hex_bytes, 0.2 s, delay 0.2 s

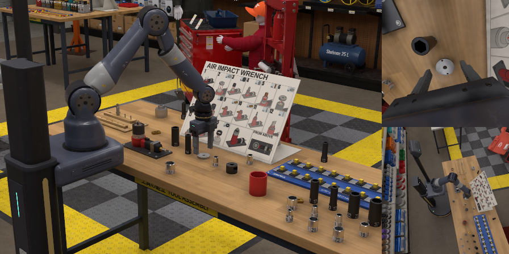R 48 797 2053, 0 100 0, 68 0 74, 73. Base. Camera 833, 0 33 95, 100 0 0

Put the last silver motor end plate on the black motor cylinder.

8037FD83F800800800574800800800
